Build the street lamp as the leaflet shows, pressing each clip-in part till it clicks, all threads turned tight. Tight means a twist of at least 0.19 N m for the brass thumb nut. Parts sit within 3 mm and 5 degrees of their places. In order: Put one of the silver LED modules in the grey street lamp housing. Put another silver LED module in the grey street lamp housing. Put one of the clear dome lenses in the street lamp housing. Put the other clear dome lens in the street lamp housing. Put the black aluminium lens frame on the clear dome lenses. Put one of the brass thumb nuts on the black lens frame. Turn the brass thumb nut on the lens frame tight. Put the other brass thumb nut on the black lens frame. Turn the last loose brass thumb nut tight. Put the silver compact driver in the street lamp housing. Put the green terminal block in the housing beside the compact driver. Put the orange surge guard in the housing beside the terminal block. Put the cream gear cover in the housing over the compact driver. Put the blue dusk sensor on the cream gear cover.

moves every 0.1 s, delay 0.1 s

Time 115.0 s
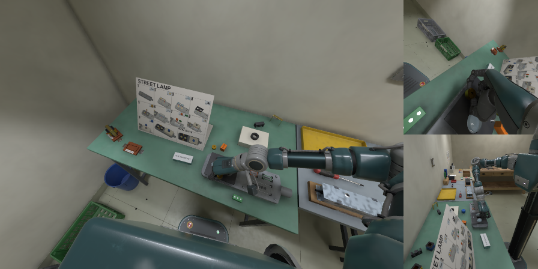C555 R519653297498600502400498509004t506534607i529560609m506545569r490542562l479541556e610564272

Rt509507496
Rt509508496i493491494
Rt509508495
Rt509509495i494490494
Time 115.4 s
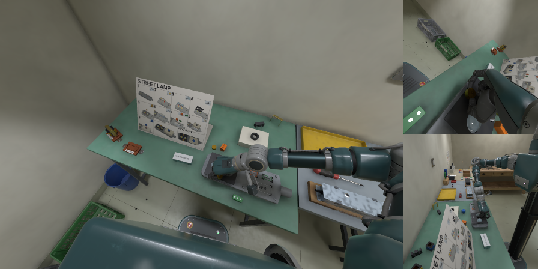C555 R519653297498600502400498509007t509532607i526562610m506545569r490542562l479541556e610564272

Rt508509495
Rt507510495
Rt502498499i498499499
Rt501498499i499502499
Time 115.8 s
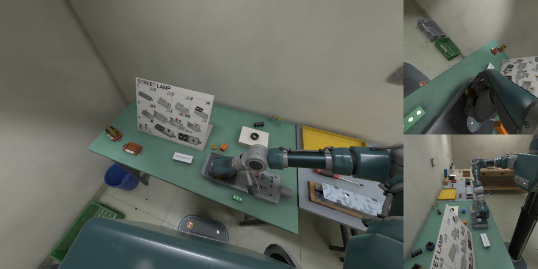C555 R519653297498600502400498509010t516530607i518564609m506545569r490542562l479541556e610564272

Rt501497499i499504499
Rt499498499i502503499
Rt494499500i507501500
Rt489501500i511498500
